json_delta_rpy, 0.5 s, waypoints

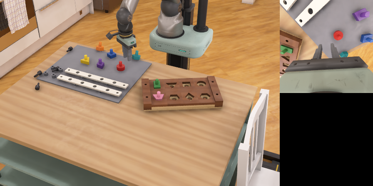R 442 -71 108, -2 2 -100, -51 -86 -1, 28. Camera 1871 694 1098, -72 -35 -60, -43 90 -1

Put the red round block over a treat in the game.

{"arm": {"position": {"x": -21.1, "y": -53.2, "z": -25.5}, "rotation": {"roll": -1.3, "pitch": -1.0, "yaw": 0.5}}}
